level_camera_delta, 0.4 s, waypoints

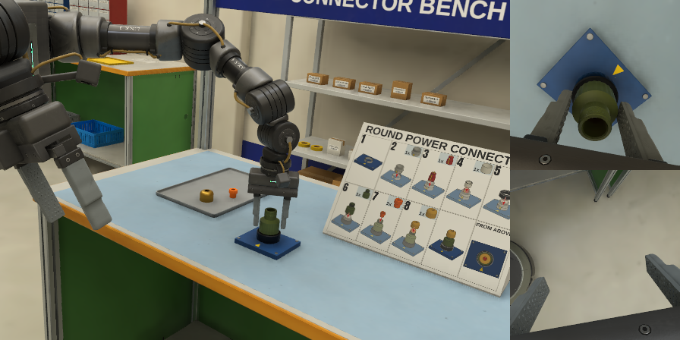R -183 246 539, 42 91 1, 66 -30 -69, 110. L 74 492 1109, 0 100 0, -100 0 7, 52. Base. Camera 551, 3 32 95, 100 -8 0

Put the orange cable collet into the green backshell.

R500500500 L500492500500500500506 B500500500
